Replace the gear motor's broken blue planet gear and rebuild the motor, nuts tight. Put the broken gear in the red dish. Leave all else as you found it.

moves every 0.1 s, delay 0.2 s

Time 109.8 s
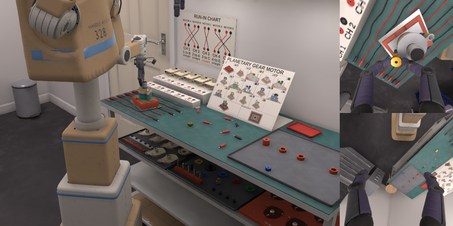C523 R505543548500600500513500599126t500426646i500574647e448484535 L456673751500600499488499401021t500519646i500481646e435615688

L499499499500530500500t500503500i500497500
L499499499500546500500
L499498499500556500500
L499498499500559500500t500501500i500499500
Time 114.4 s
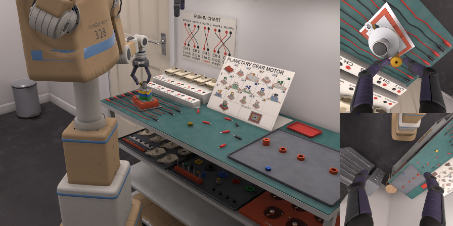C523 R505543548500600500513500599126t500426646i500574647e448484535 L456673751500600500404500529030t500524646i500477647e436615688

L498498499500502500500
hold
hold
L499499499500499499500t500496500i500505500
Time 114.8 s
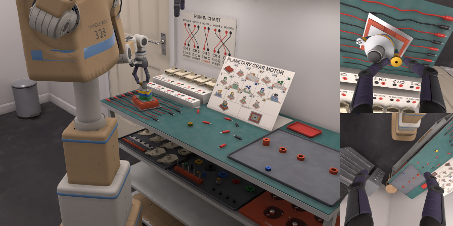C523 R505543548500600500513500599126t500426646i500574647e448484535 L456673751500600500418500558030t500524646i500477647e437614689

L499499499499498499500
Lt500496500
L499498500500496500500t500498499i500505498
L499498500501485500500t500490496i500517493
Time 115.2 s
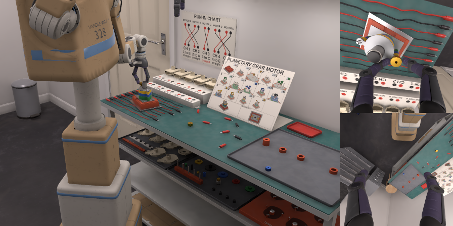C523 R505543548500600500513500599126t500426646i500574647e448484535 L456673751501600500418501557025t500521646i500480647e437614689

L499498499500471500500t500483493i500527488
L499497499500456500500t500482492i500528486
L499497499500444500500t500482492i500529486
L499497499500440500500t500483493i500527487
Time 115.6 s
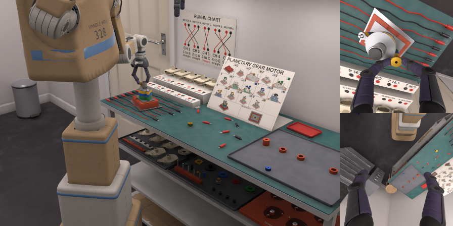C523 R505543548500600500513500599126t500426646i500574647e448484535 L456673751500600499407501538020t500519645i500482646e437615688

L498497499500439500500i500526488
L498497499500438500500
L499497499500438500500
L499497499500439500500t500485494i500525489
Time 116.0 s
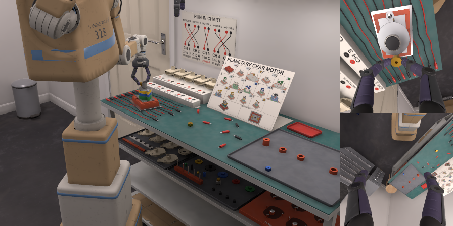C523 R505543548500600500513500599126t500426646i500574647e448484535 L456673751500600499410500456019t500518645i500482646e436615687

L498497499500444500500
L498497499500463500500
Li500524489
L499498499500498500500
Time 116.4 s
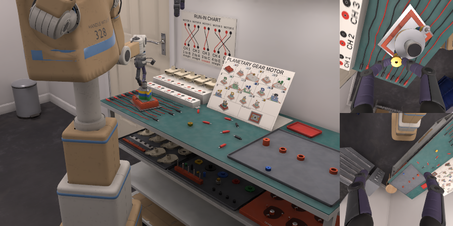C523 R505543548500600500513500599126t500426646i500574647e448484535 L456673752501600499476499403020t500519645i500482646e435615687

Lt500486494i500523490
Lt500489496i500518493
Lt500496499i500506498
L499498499500503500500t500501500i500499500
L499498499501515500500t500503500i500497500
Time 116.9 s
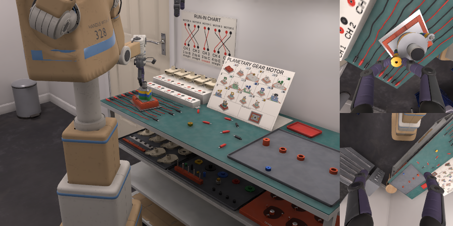C523 R505543548500600500513500599126t500426646i500574647e448484535 L456673752501600499488499401020t500519645i500482646e435615688

L499499499501530500500
L499499499500545500500
L499498499500557500500t500499500
L499498499500561500500t500501500i500498500
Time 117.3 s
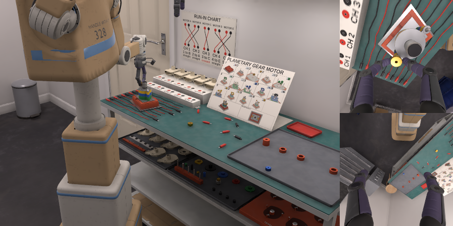C523 R505543548500600500513500599126t500426646i500574647e448484535 L456673751500600500460500408026t500522645i500479646e435615687

L499498499500561500500
L499498499500562500500
L499498499500563500500t500501500
L499498499500561500500t500501501
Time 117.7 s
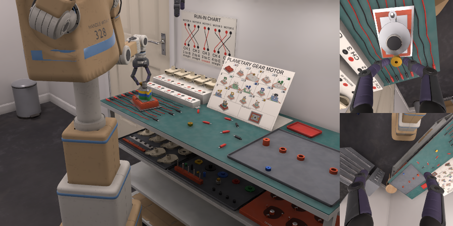C523 R505543548500600500513500599126t500426646i500574647e448484535 L456673751500600500404500473028t500523645i500477646e436615687

L499498500500557500500i500499500
L499498500500536500500
L499498499500514499500
hold
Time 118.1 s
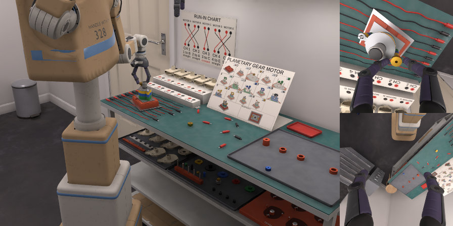C523 R505543548500600500513500599126t500426646i500574647e448484535 L456673752500600500415500553030t500524646i500477646e437614689

hold
L499499499500499501500t500495500i500504500
L498499499500498501500
Li500504500
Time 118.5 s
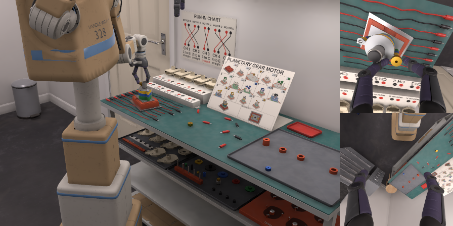C523 R505543548500600500513500599126t500426646i500574647e448484535 L456673752501600500418501557030t500524646i500476646e437614689

L499498499500496500500t500497499i500503499
L499498498500485500500t500490496i500514495
L499498498500471500500t500483493i500524490
L499498499500455500500t500483492i500524489
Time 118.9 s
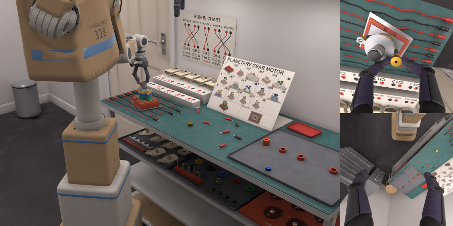C523 R505543548500600500513500599126t500426646i500574647e448484535 L456673752500600500415500553023t500519646i500480646e437614689

L498498499501444500500t500482493i500524490
L498498499501439500500t500483493i500522490
L499497499501439500500i500523491
L499498499500438500500t500485494i500522491
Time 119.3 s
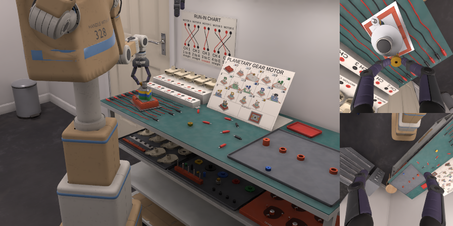C523 R505543548500600500513500599126t500426646i500574647e448484535 L455673751499600500401499488020t500518645i500481646e436615687

L499498499500439500500
L499498499501439500500i500521492
L499498499501443500500t500486495i500520492
L498498499501464500500
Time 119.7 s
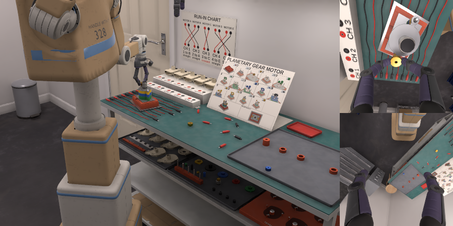C523 R505543548500600500513500599126t500426646i500574647e448484535 L455673751499600499448499415020t500518645i500481646e435615687

L498498499500485500500
Lt500487495i500519493
Li500518493
Lt500491497i500513496
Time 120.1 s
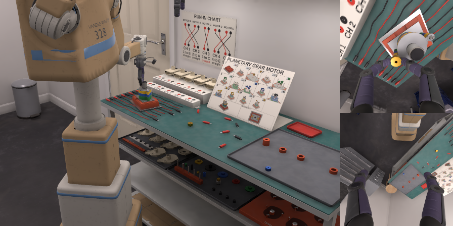C523 R505543548500600500513500599126t500426646i500574647e448484535 L455673751499600500489500401020t500518646i500481646e434615688

Lt500497499i500505499
L499499499500503500500t500501500i500499500
L499499499500515500500t500503500i500497500
L499499499500531500500t500503500
L499498499500546500500
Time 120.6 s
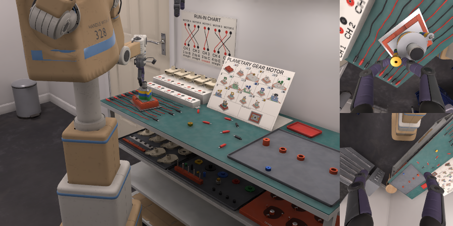C523 R505543548500600500513500599126t500426646i500574647e448484535 L455673751499600500487500401022t500519646i500480646e434615688

L499498499500556500500
L499498499500561500500t500502500
L499498499499561500500i500499500
L499498499499562500500
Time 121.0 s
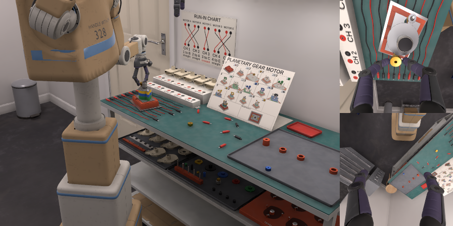C523 R505543548500600500513500599126t500426646i500574647e448484535 L455673751499600500425499433028t500522646i500478646e435615687

L499498500499561500500
L499498500500561500500
L499498499500557500500
L499498499500537500500e504497508
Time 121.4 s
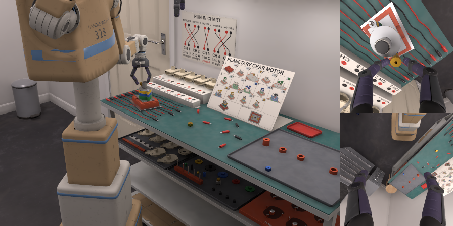C523 R505543548500600500513500599126t500426646i500574647e448484535 L455673751499600500401499517030t500524646i500477646e436615688

hold
hold
hold
L499498499499499499500t500495500i500505500
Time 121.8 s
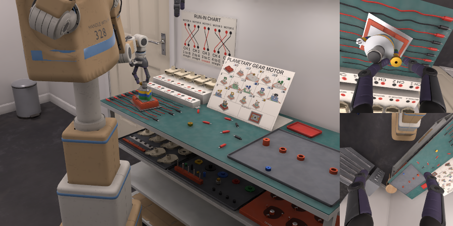C523 R505543548500600500513500599126t500426646i500574647e448485535 L456673751499600500418499557030t500524646i500477646e437614690

L500498500
L500498500500499499500t500499500i500501500
L499498499500496499500t500493498i500510497
L499498499500485500500t500485494i500522491
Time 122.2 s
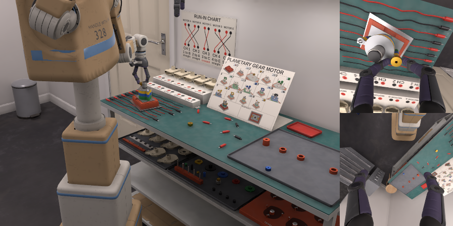C523 R505543548500600500513500599126t500426646i500574647e448484535 L456672752500600499417500556024t500520646i500480647e438614690

L499498499500472500500t500480491i500529486
L499498499500456500500t500482492i500525488
L499498499500445500500t500483493i500524489
L499498499500440500500i500523490
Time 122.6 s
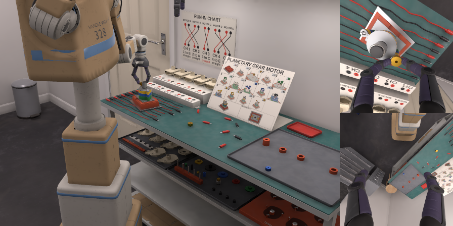C523 R505543548500600500513500599126t500426646i500574647e448485535 L456673752500600499405501530020t500519645i500482646e437614689

L499497498500438500500
L499497499500439500500t500484494
L499498499500439500500
L499498499500438500500i500522491
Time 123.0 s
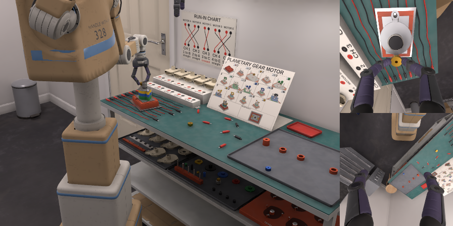C523 R505543548500600500513500599126t500426646i500574647e448485535 L456672751500600499415500447020t500519645i500482646e436615687

L499498498500443500500
L499498499500464500500t500485494i500521491
L499498499500486500500
Lt500486495i500520492
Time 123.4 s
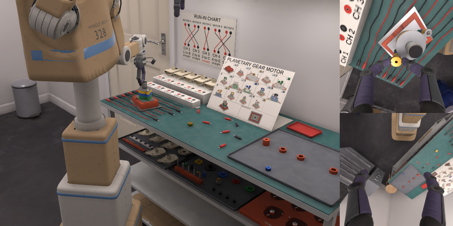C523 R505543548500600500513500599126t500426646i500574647e448485535 L456673751501600499476499403020t500518645i500482646e435615687

Lt500487495
Lt500490497i500515495
Lt500496499i500505499
L499498499500503500500t500501500i500499500
L499498499500515500500t500503500i500497500
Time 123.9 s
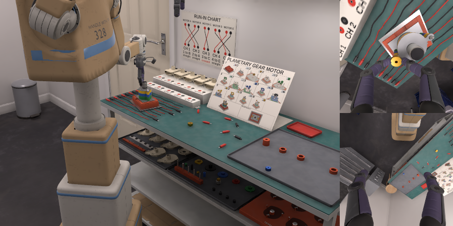C523 R505543548500600500513500599126t500426646i500574647e448485535 L456672751501600499488499401021t500519646i500482646e435615687

L499499499500530500500
L499499499501546500500
L499498499501556500500t500501500i500499500
L499498499500561500500t500502500i500498500
